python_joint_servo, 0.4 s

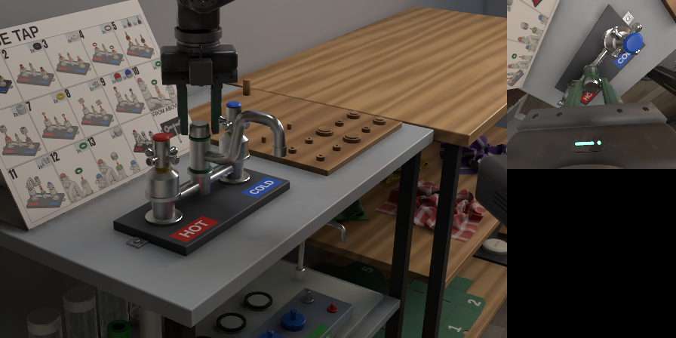R joints -86 50 63 0 67 90, 168 607 138, 0 0 -100, -7 -100 0, 36. Torso joints 476. Base. Camera -925 768 546, 89 -20 -40, -21 -98 1
arm.servo_j([-1.500, 0.877, 1.094, -0.001, 1.168, 1.569])
arm.gripper.move(0.036)
torso.move(0.476)
base.move(0.000, 0.000, 0.000)

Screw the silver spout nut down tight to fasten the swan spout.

arm.servo_j([-1.500, 0.877, 1.092, -0.001, 1.170, 0.599])
